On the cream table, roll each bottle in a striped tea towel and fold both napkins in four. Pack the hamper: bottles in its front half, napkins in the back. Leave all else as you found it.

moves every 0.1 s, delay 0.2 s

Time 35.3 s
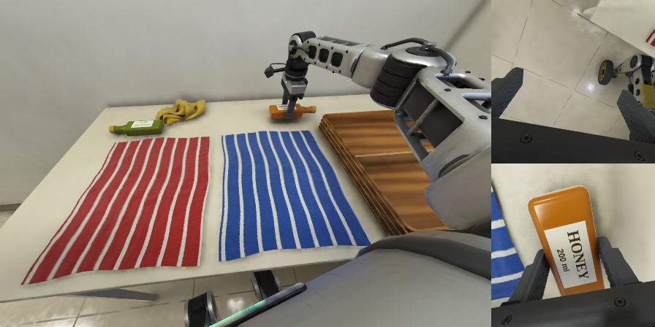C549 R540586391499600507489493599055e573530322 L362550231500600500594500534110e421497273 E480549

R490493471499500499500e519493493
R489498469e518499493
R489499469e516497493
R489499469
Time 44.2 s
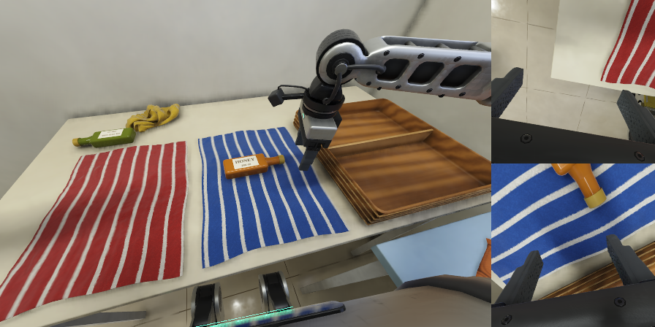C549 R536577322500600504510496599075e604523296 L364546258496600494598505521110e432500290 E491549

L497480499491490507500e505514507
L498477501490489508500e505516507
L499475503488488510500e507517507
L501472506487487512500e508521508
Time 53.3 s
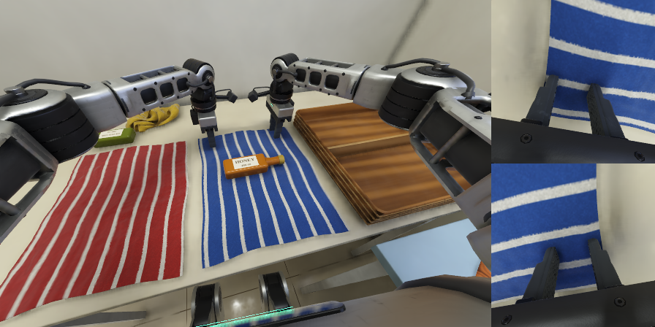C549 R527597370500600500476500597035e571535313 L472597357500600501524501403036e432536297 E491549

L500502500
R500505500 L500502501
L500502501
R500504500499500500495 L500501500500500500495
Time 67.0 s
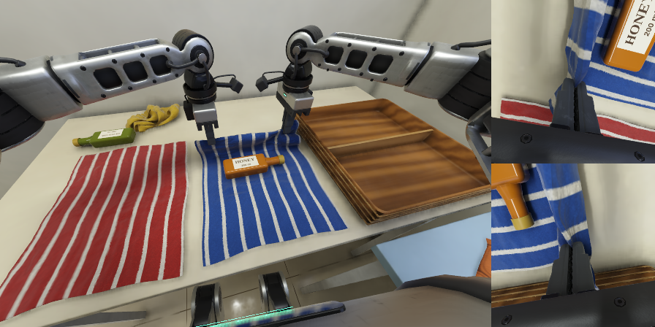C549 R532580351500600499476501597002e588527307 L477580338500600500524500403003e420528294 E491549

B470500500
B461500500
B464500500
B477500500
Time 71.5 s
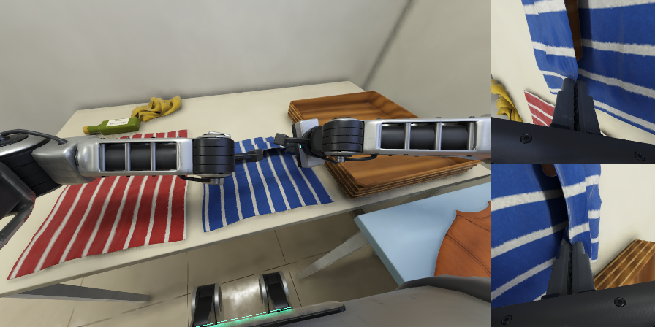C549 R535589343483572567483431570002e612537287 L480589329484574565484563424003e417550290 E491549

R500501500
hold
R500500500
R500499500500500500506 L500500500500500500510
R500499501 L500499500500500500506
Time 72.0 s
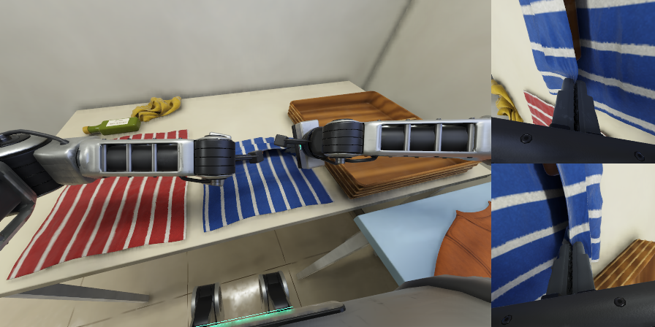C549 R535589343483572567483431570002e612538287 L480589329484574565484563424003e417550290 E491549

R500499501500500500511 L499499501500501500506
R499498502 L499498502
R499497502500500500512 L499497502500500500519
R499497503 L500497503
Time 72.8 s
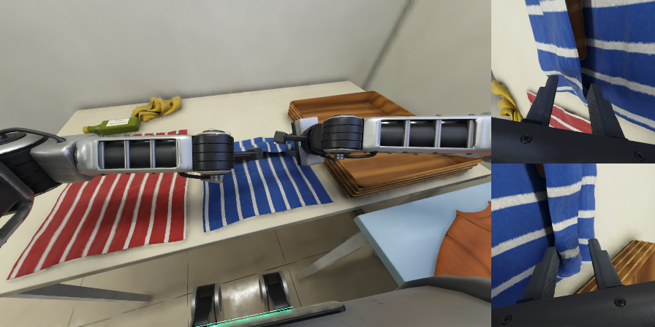C549 R534588344483572568483430570035e612537288 L480588331484574565483563424035e416549290 E491549

hold
hold
R500498499 L501496497
R501495497 L501492492499500500500
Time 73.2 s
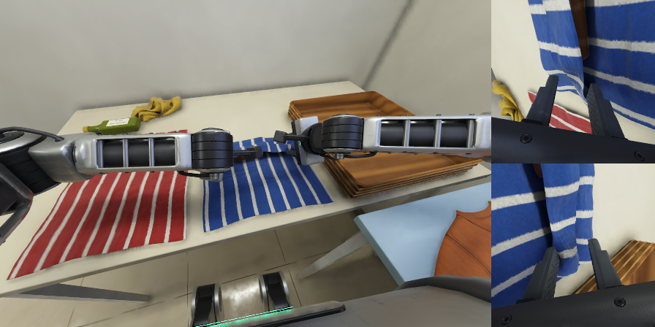C549 R534588344483572568483430570035e612537288 L480587331484574565483563424035e416549290 E491549

R501492495 L499487488497501500500
R501490494499500500503 L495483486495503501505
R499488494497500499500 L489484487492505501500
R496487495496500499503 L484487488488507501500
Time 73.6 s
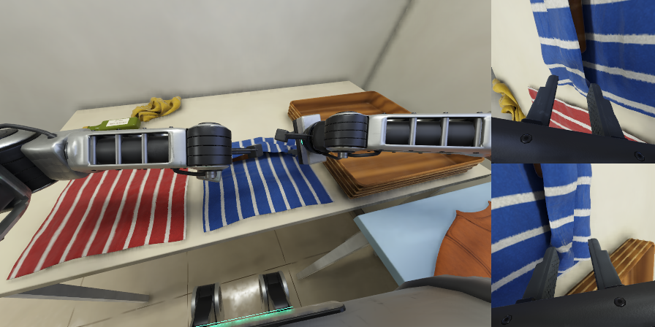C549 R535585342483572567483431570038e613536287 L479582326485577562481560422040e415546290 E491549

R493490498495500499500 L482489490487508502500
R492493500494500498504 L481489491487508502506
R492495501493500498500 L481489491487508501500e479488489
R491495502493500498503 L481489490487508501503e480486489
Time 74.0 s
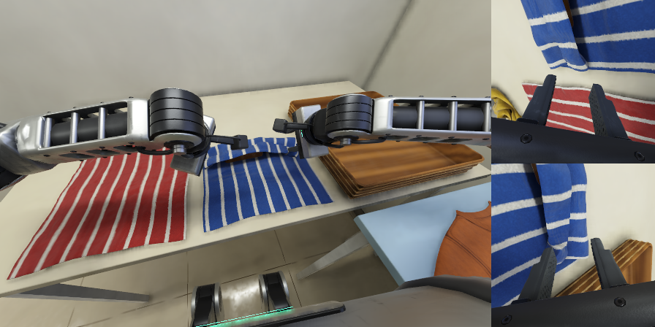C549 R532580341485577562481437575045e610533290 L471577321490587549471544415046e406542286 E491549

R492495502493500498500 L481489490488509501500
R492496502493500499504e489491510 L480489491488509502500e482487488
R492496502494500499500 L479490492489510502500e483481487
R491496503494500498504 L479492493491512502505e481481485
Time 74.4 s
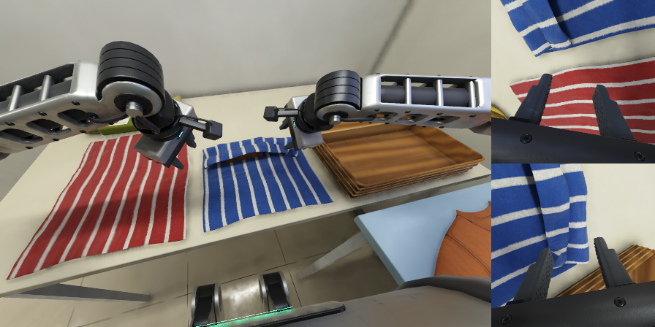C549 R529578342487584553480446582052e606530295 L463572317494594532458527413049e398536281 E491549

R491496503493500498500 L479494494493513502500e482490484
R492496502493500498503 L479494495495514502500
R492496502494500499500 L479495496496515501500
R491496502494500499504 L479496496496515501505
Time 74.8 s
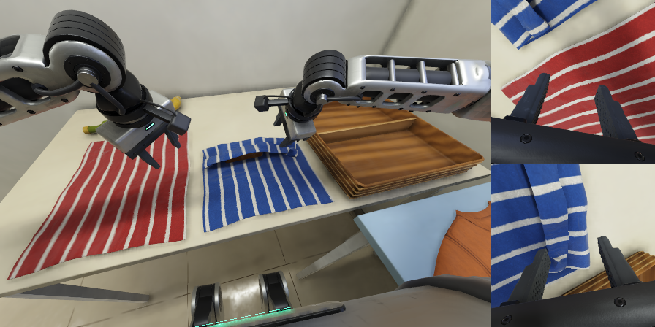C549 R525577343489589544479455587059e600528300 L453569314496597523441516421054e391531274 E491549

R491496503493500498500 L479496496497514501500
R491496503493500498504 L480496496497515502500
R490497502494500498500 L480496496497515502500
R490497502494500498504 L479496497497515501504
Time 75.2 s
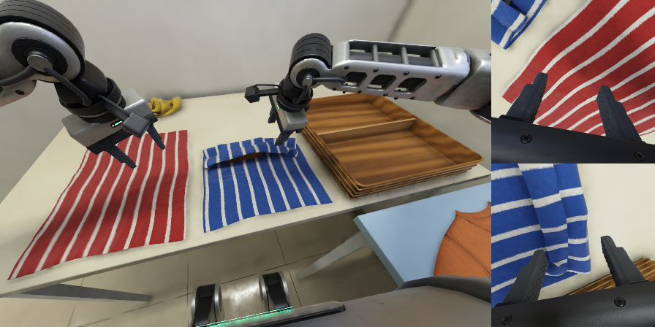C549 R521575344492593535478464591067e594526304 L444567313499598518424511436059e385531267 E491549

R489498502493500499500 L479496496497515501500
R488498502493500499503 L479496496497515502503
R487499502494500498500 L479496497497515502500
R486500503494500498504 L479496497497514501500
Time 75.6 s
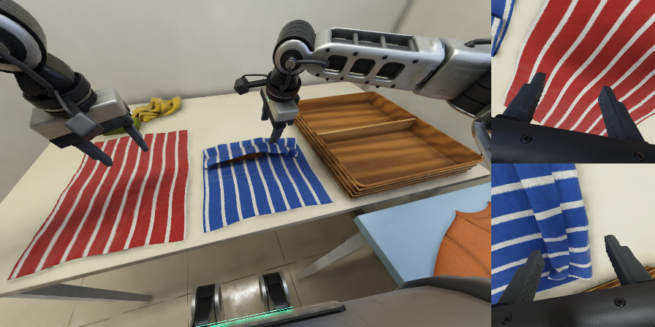C549 R516574345494597525477475594074e587525307 L435565311501599514411507454066e380531260 E491549

R485502503494500499500 L479496496496514501500
R484503503494500499504 L479496496496515502505
R483503503494500498500 L479496496497515502500
R482503503494500498504 L479496496497515501500
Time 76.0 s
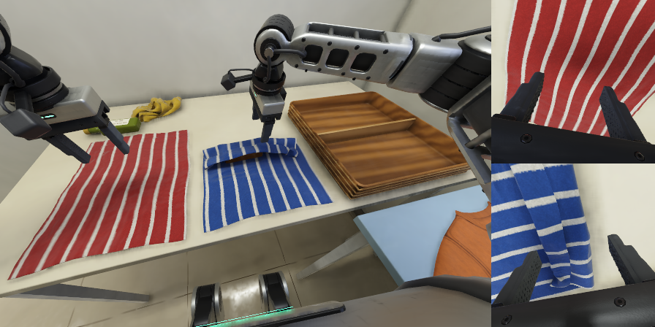C549 R509574346496599515476484596082e578525311 L425563309501600508403503475071e378531255 E491549

R483504503493500499500 L479496496497515501500
R483504503494500499503 L479496496497515501503
R485503502495500499500 L481496497497513501500
R488502502496500499500 L484497498498510501500
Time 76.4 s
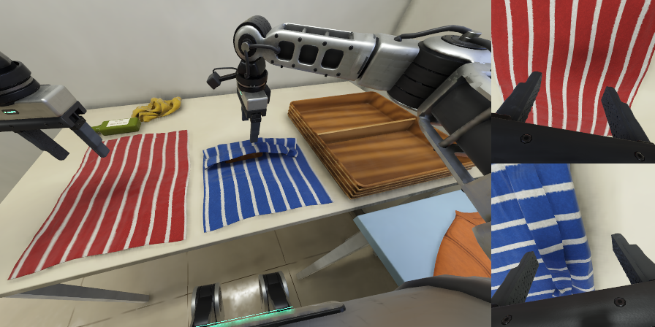C549 R501576348498600505476494597089e567526314 L416562307501600503400501498074e376530250 E491549

R491502502497500499500 L489498498498508501500
R494501501498500499500 L493498498499505501500
R497501500 L497499499500502501500
L499500500
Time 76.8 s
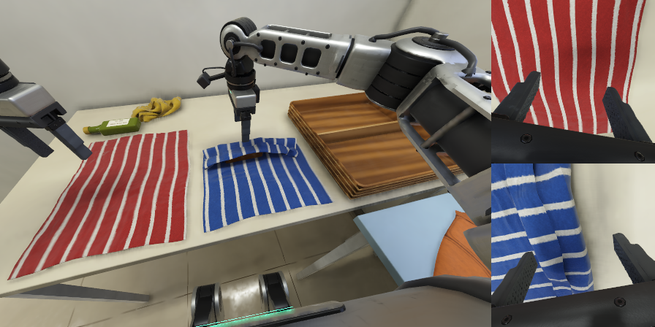C549 R497577348500600500476500597089e561526314 L411560307500600500401500510074e375530249 E491549

hold
hold
R500502502
R500504504
R500508506
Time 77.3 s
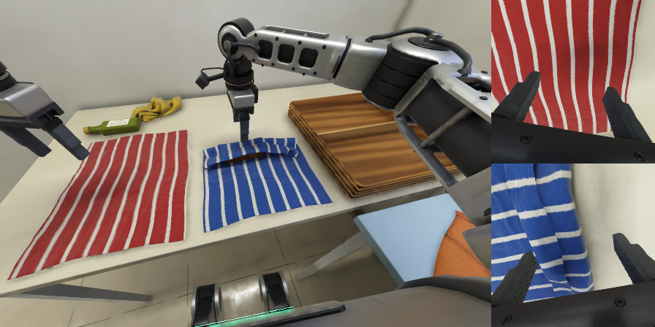C549 R497577348500600500476500597089e560526314 L411560307500600500401500511074e375530249 E491549

R500510507
R500513508
R500515509
R500516506
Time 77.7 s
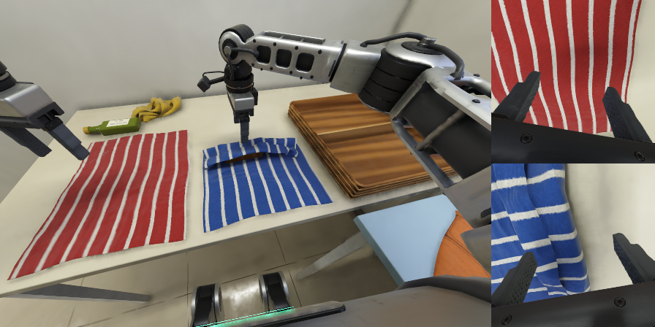C549 R497581351500600500476500597089e559529315 L411560307500600500401500511074e375530249 E491549

R500514503
R500510501
R500507500
hold
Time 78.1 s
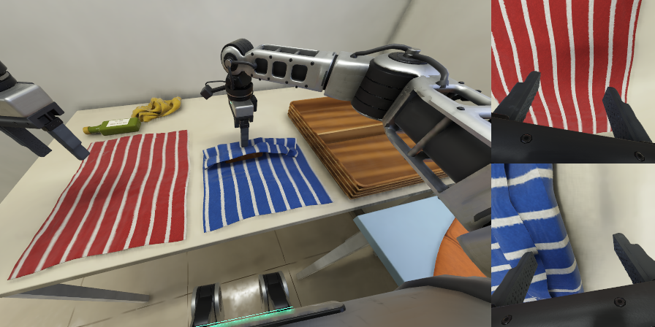C549 R497587353500600500476500597089e558532315 L411560307500600500401500511074e375530249 E491549

hold
hold
R500500499
hold
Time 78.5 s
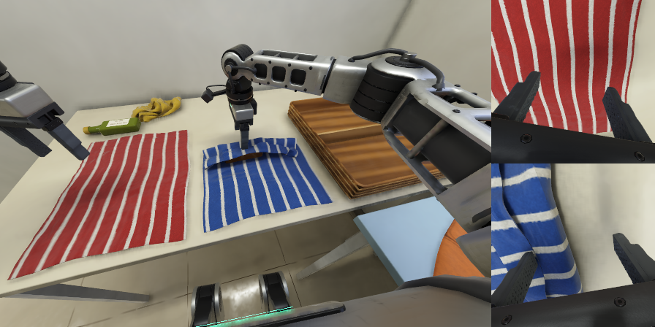C549 R497588353500600500476500597089e558532315 L411560307500600500401500511074e375530249 E491549

R501500497
R501500496
R502500495
R502501494
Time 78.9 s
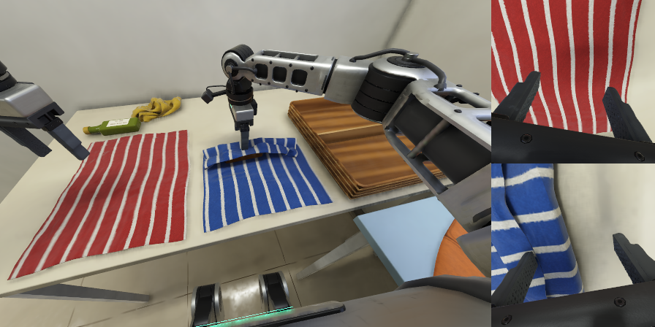C549 R497588352500600500476500597089e559532315 L411560307500600500401500511074e375530249 E491549

R502501494
R501501494
R501503495
R501505496
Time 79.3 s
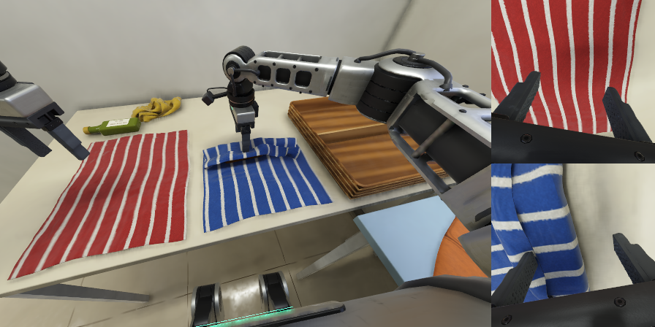C549 R498588350500600500476500597089e561532315 L411560307500600500401500511074e375530249 E491549

R501507497
R501510499
R501512499
R501514499
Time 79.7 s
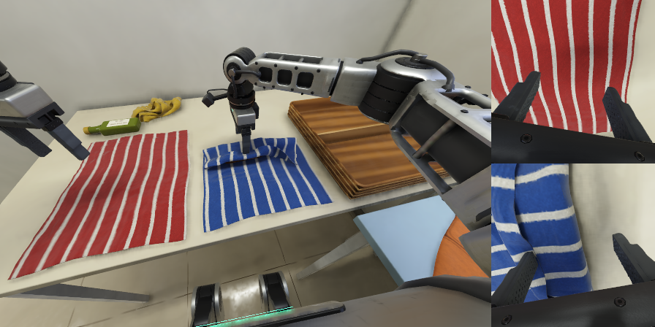C549 R498589349500600500476500597088e562532315 L411560307500600500401500511074e375530249 E491549

hold
R501515499
R501515499501500500500
hold
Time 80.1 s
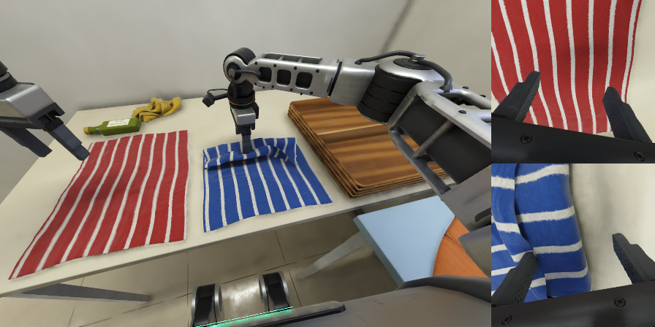C549 R498589349500600499476501597088e561533315 L411561307500600500401500511074e375530249 E491549

hold
R501511499
R501508499
R501504499
R500502500
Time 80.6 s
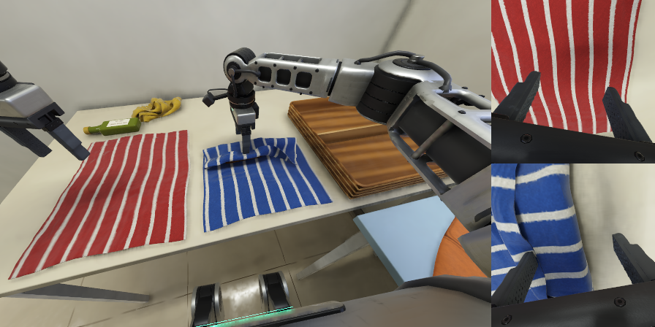C549 R498589349500600498476502597088e561533315 L411560307500600500401500511074e375530249 E491549

R500501500
hold
hold
hold
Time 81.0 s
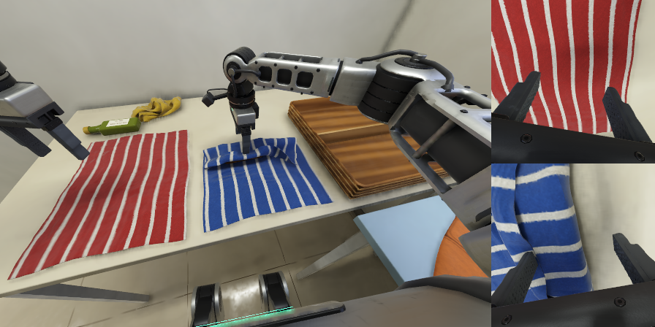C549 R498589348500600499476501597089e562532315 L411560307500600500401500511074e375530249 E491549

hold
R501502499
R501502498
R501502497
R501503497
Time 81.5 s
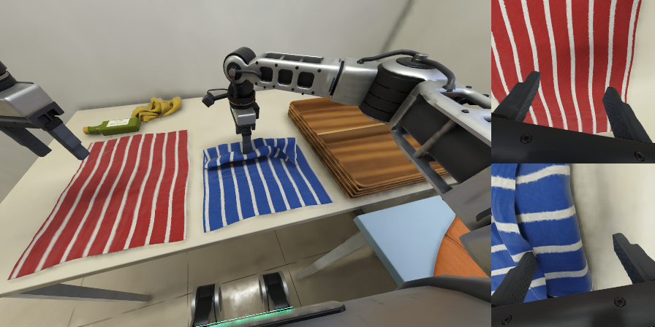C549 R498589348500600500476500597089e562532314 L411560307500600500401500511074e375530249 E491549

R501505497
R501507497
R500509498
R500511499
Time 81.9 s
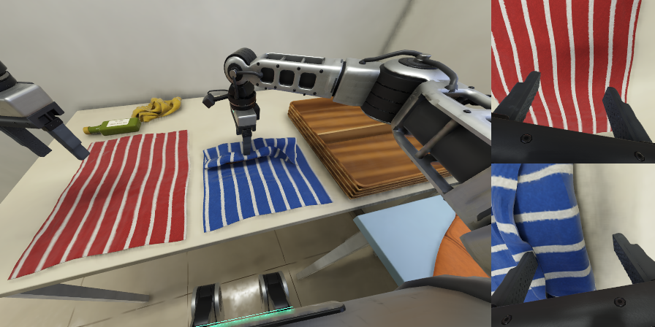C549 R499589347500600500476500597088e563532315 L411560307500600500401500511074e375530249 E491549

R500500500
hold
hold
hold
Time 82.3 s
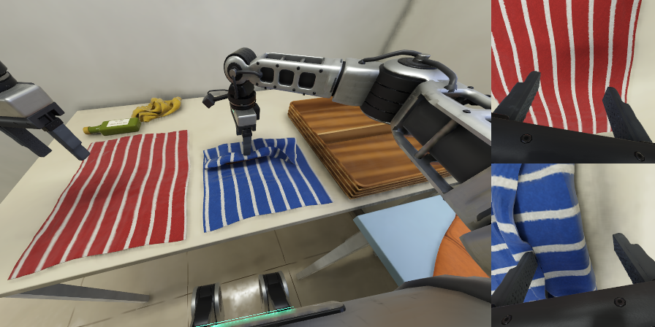C549 R499589347500600499476501597089e563532314 L411561307500600500401500511074e375530249 E491549

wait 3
R500500500
R500499500
R500498499
R500498497
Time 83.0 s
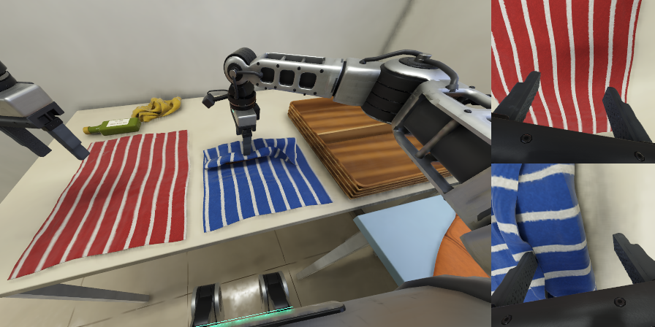C549 R499588347500600500476500597089e563532314 L411560307500600500401500511074e375530249 E491549

R501500496
R501502496
R501504497
R500505499
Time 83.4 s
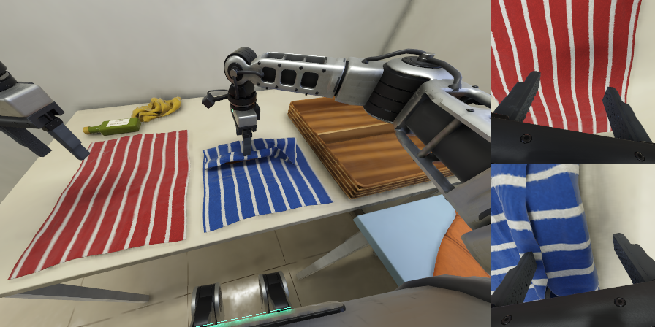C549 R499588345500600500476500597089e564532314 L411560307500600500401500511074e375530249 E491549

R500506500
R500506500
R500506500
R500507501
